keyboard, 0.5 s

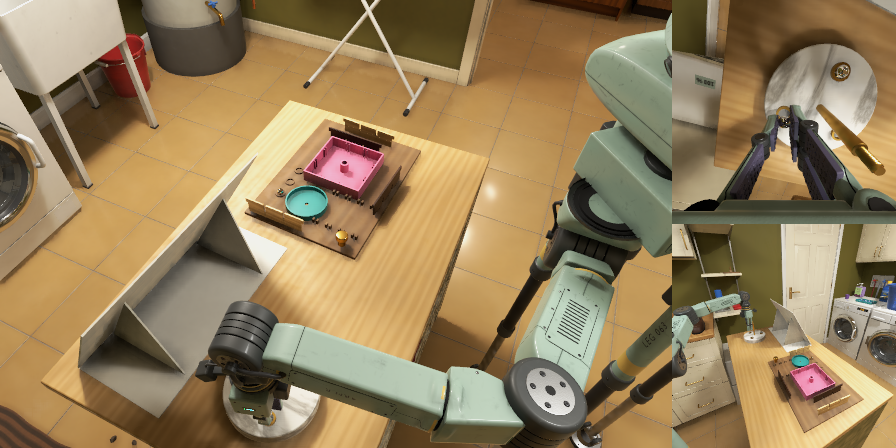R -108 784 277, 0 100 0, 15 0 99, 14. Base. Camera 861, 0 76 65, 100 0 0

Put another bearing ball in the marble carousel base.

> f11 x5
